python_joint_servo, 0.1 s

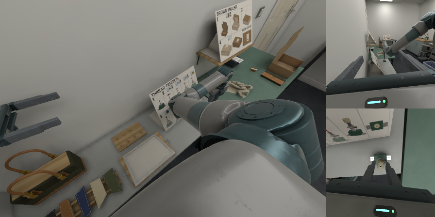R joints 45 12 87 86 -45 -97 98, 362 -699 100, -1 0 -100, -21 -98 1, 37. L joints 35 30 -19 105 -62 76 -46, 539 65 491, -15 -99 -7, -98 14 12, 128. Torso joints 915. Camera 114 -48 832, 47 -38 -80, -63 -78 0
right.servo_j([0.782, 0.209, 1.526, 1.506, -0.787, -1.699, 1.711])
right.gripper.move(0.037)
left.servo_j([0.604, 0.516, -0.331, 1.833, -1.075, 1.319, -0.796])
left.gripper.move(0.128)
torso.move(0.915)

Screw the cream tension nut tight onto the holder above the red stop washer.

right.servo_j([0.678, 0.221, 1.416, 1.507, -0.654, -1.787, 1.212])
